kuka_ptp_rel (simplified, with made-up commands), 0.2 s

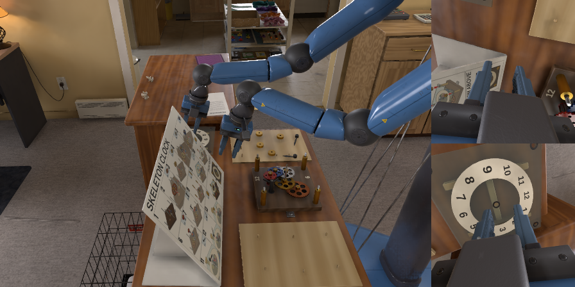R joints 0 44 44 -1 -72 -86, 735 -224 71, 28 -2 -96, 96 -7 28, 32. L joints -29 29 73 -7 -88 -65, 601 -47 89, 27 -2 -96, -96 7 -27, 34. Torso joints 709. Base. Camera 644 834 752, 0 -81 -58, -100 2 -2

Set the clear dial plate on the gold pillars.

R: PTP_REL {A1 0.01, A2 -0.18, A3 0.82, A4 0.01, A5 -0.66, A6 -0.03}
L: PTP_REL {A1 0.02, A2 0.14, A3 0.21, A4 0.01, A5 -0.35, A6 -0.06}
SET_torso({t1 -18.2})
